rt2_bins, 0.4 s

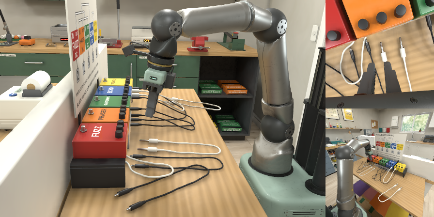R 511 217 129, 16 -4 -99, -25 -97 0, 14. Camera 536 941 409, -7 -93 -35, -100 7 3

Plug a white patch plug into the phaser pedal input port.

0 120 170 99 132 141 109 215
